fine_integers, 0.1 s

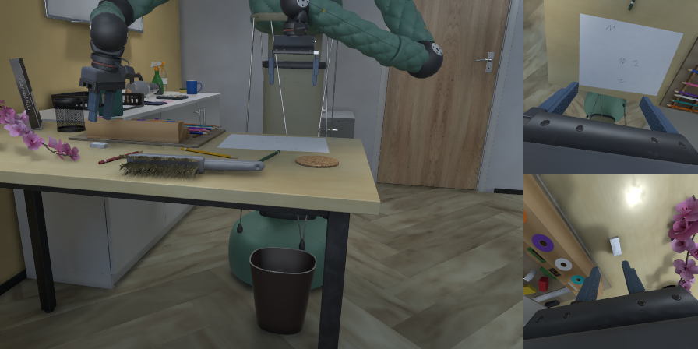R 822 -397 819, -3 -23 -97, 99 -16 1, 40. L 598 71 913, 0 0 -100, 0 -100 0, 110. Base. Camera 1739 190 958, -95 -17 -27, -18 98 2
82170,-39730,81930,22633,19318,-2502,4014,59780,7117,91263,-31403,-35,-21,11000,0,0,0

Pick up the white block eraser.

83413,-40116,79394,21831,20089,-2681,4014,59780,7142,91282,-31405,-37,-36,11000,-3,-2,-2
